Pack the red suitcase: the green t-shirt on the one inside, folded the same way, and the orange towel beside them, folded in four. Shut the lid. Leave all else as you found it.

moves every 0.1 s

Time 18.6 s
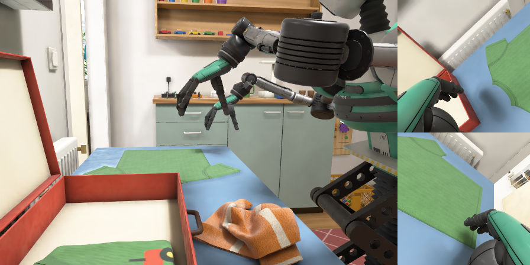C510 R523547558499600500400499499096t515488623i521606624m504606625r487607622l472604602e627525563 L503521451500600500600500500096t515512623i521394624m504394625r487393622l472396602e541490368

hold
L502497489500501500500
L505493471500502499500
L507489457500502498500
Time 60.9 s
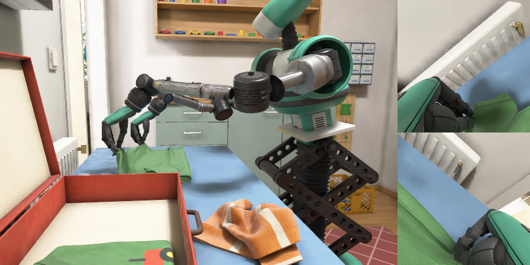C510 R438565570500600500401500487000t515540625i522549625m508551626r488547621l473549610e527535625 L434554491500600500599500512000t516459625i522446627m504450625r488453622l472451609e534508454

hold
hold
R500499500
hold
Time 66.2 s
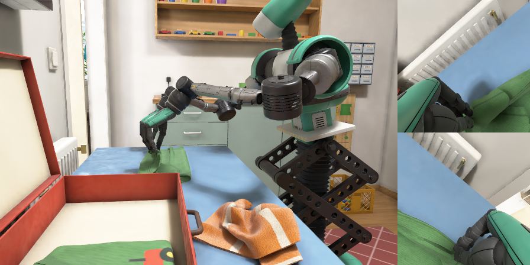C510 R447564571500600500401500487000t515540625i522549625m508551626r488547621l473549610e532536631 L464555495500600500599500512000t516459625i522446627m504450625r488453622l472451609e550511437

R488499498 L477489497
R487500498 L476490497
R486501498 L474490497e487493511
R486502499 L473492496e486493512
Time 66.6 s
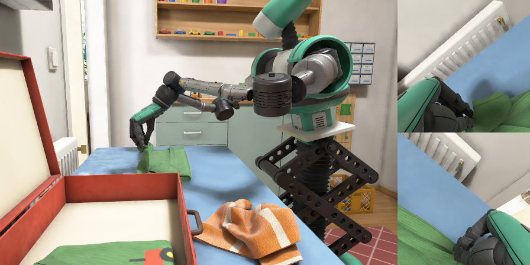C510 R441564570500600500401500487000t515540625i522549625m508551626r488547621l473549610e529535628 L454552494500600500599500512000t516459625i522446627m504450625r488453622l472451609e545509442

R486503498 L473493496
R487504499 L474496497
R488503498 L474496497
R490505499 L476500497
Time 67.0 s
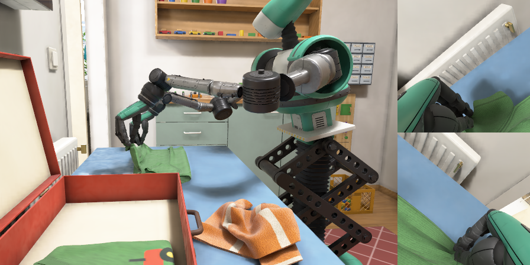C510 R436566569500600500401500487000t515540625i522549625m508551626r488547621l473549610e527534624 L443550492501600500599499512000t516459625i522446627m504450625r488453622l472451609e539508447

R491506499 L479503497
R492507499 L480506497
R493507499 L482509497
R494507499 L484510498
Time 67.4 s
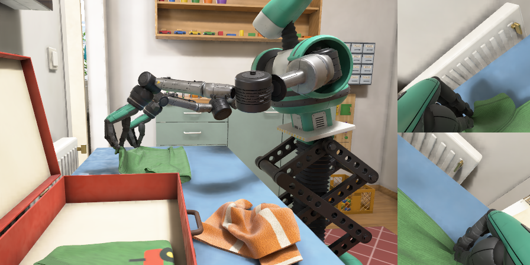C510 R433569569500600500401500487000t515540625i522549625m508551626r488547621l473549610e525534622 L435553491501600500599500512000t516459625i522446627m504450625r488453622l472451609e535508453

R495507500 L487510499
R496506499 L489509499
L493506499
R499501500
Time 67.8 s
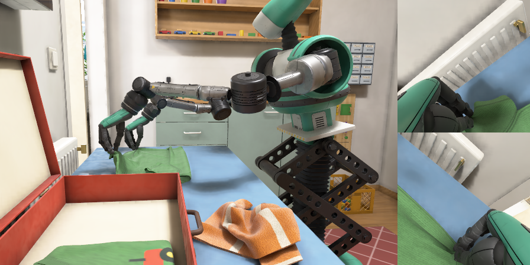C510 R431571569500600500401500487000t515540625i522549625m508551626r488547621l473549610e525534620 L431556491500600500599500512000t516459625i522446627m504450625r488453622l472451609e533509457

hold
hold
hold
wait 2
R500500500t505537480i497480490m497490494r500502500l499502500
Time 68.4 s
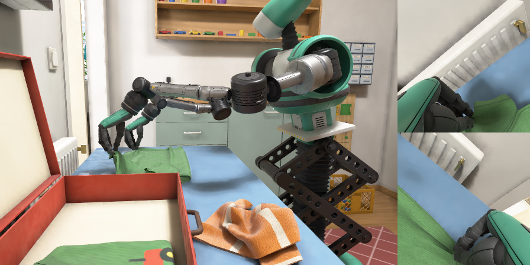C510 R431571569500600500401500487000t515540625i522549625m508551626r488547621l473549610e525534620 L431556491500600500599500512000t516459625i522446627m504450625r488453622l472451609e533509457

R498500500t502518491i498495496m497499497r499509501l498508501
R497500499t501495499i499512501m498511500r499520502l498516501
R497499499t501485500i500516501m499515500r500515501l500515500
R497499500t502482501i500517500m499515501r501508499l501510499
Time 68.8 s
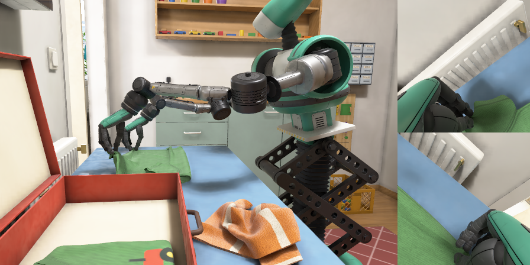C510 R430571569500600500401500487015t515533624i521562626m505563625r487564623l471564610e524533620 L431556491500600500599500512000t516459625i522446627m504450625r488453622l472451609e533509457

R497499500t500488501i500509499m499508500r501505499l501506499
R497500499t500497500i500503499m500502500r500504499l501504499
R497499499i500499500m500499500
R496496499
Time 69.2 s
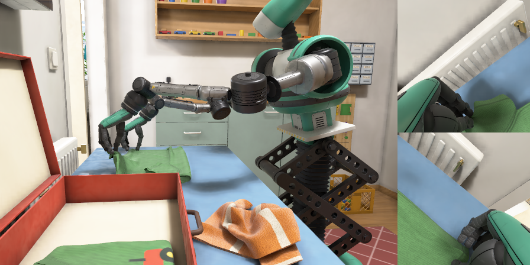C510 R429571568500600500401500487027t515526624i521568625m504568625r487568621l472569609e524533619 L431556491500600500599500512000t516459625i522446627m504450625r488453622l472451609e533509457

R495493500
R495491499
R495490499
R495490499
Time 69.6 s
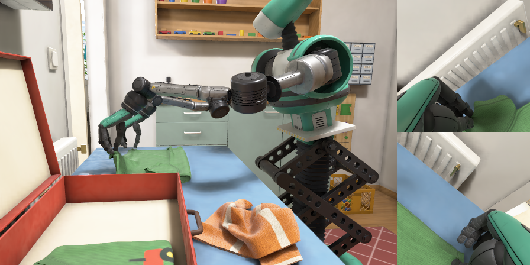C510 R427568568500600500401500487026t515526624i521567625m504567625r487568621l472569609e522531617 L431556491500600500599500512000t516459625i522446627m504450625r488453622l472451609e533509457

R495491500
R496494500
hold
hold
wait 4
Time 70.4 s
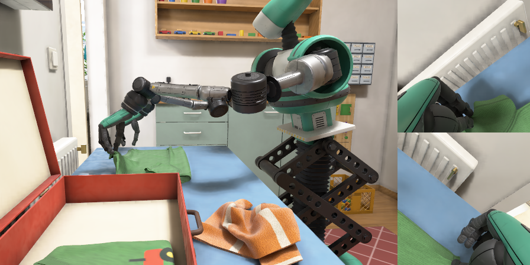C510 R425566568500600500401500487026t515526624i521567625m504567625r487568621l472569609e521530616 L431556491500600500599500512000t516459625i522446627m504450625r488453622l472451609e533509457

R501500500
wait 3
R500503500500500499500
R501508499
R501512498500500498500
